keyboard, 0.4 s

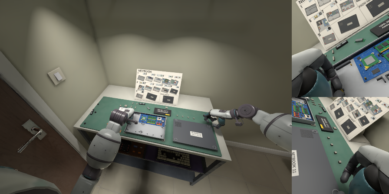R 481 670 465, -7 100 -3, -58 -1 81, 10, tips 24 37 133, 26 80 135, 9 54 93. L -119 700 522, 0 99 11, -13 11 -99, 0, tips 24 -45 133, 27 -69 136, 9 -56 78. Base. Head 13 41. Camera 721, 0 65 76, 100 0 0

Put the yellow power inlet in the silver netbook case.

L> z4 thumb -1 8 2 index -2 -11 2
